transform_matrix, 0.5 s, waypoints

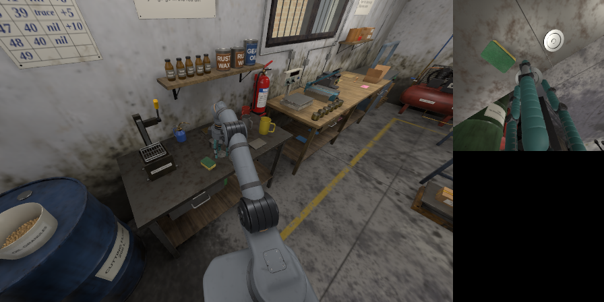R 717 10 933, 0 0 -100, 53 -85 0, 64. Base. Head -14 42. Camera 23 147 1590, 72 -18 -67, -24 -97 0
matrix: 0.850 0.527 0.004 0.717 0.527 -0.850 0.001 0.010 0.004 0.001 -1.000 0.933; gripper: 0.064
base: 0.000 0.000 0.000
head: -0.244 0.735

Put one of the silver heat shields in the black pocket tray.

matrix: 0.850 0.527 0.006 0.716 0.527 -0.850 0.000 0.011 0.005 0.003 -1.000 0.933; gripper: 0.056
base: -0.025 -0.011 0.072
